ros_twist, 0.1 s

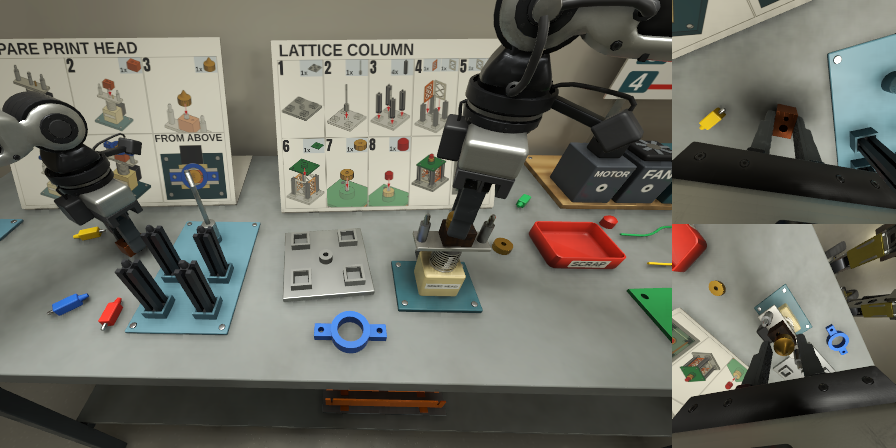R 402 -109 147, 0 0 -100, -96 27 0, 35. L 422 398 20, 0 0 -100, -38 -92 0, 26. Base. Head 7 43. Camera 122 10 384, 72 9 -69, 12 -99 0

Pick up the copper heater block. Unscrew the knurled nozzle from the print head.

right_twist: {linear: {x: 0.000, y: 0.000, z: 0.000}, angular: {x: -0.01, y: -0.04, z: -2.14}}
right_gripper: {position: 0.035}
left_twist: {linear: {x: 0.000, y: 0.000, z: 0.000}, angular: {x: 0.00, y: 0.00, z: 0.00}}
left_gripper: {position: 0.000}
cmd_vel: {linear: {x: 0.000, y: 0.000}, angular: {z: 0.00}}
head: {pan: 0.00, tilt: 0.00}
